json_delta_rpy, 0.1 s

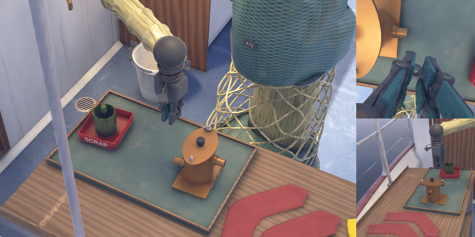R 724 93 1045, -1 1 -100, 14 -99 -1, 13. Camera 1634 905 2259, -53 -46 -71, -66 75 1

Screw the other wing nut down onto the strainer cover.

{"arm": {"position": {"x": 11.7, "y": 22.7, "z": 6.1}, "rotation": {"roll": 0.0, "pitch": -0.6, "yaw": 6.6}, "grip": 0.00}}
